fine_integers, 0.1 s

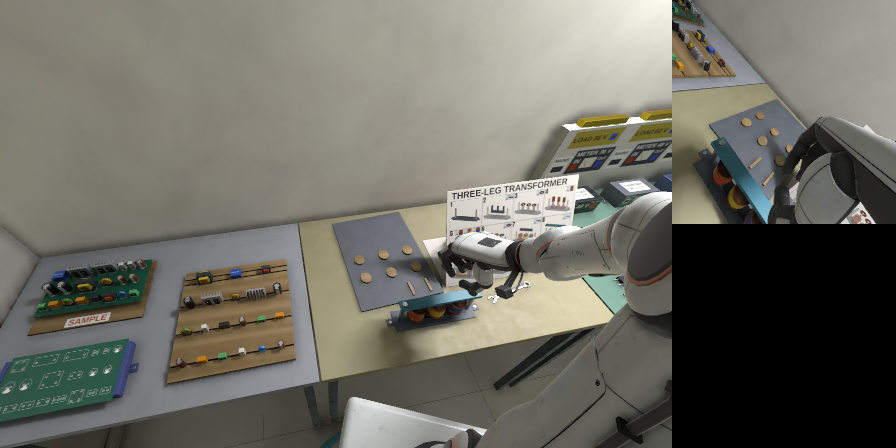R 518 -41 174, 2 1 -100, 72 70 2, 5, tips 24 47 155, 26 86 156, 9 62 105, -14 57 94, -30 56 84. Base. Camera 19 173 859, 67 15 -73, 22 -98 0
51783,-4114,17390,12175,28820,314,524,2424,4721,15512,2554,8569,15648,885,6181,10505,-1374,5699,9375,-3049,5564,8427,0,0,0

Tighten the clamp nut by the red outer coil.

51126,-1991,17161,9750,29800,432,548,2432,4729,15512,2546,8538,15631,871,6237,10504,-1376,5698,9376,-3030,5574,8430,8,-10,-2
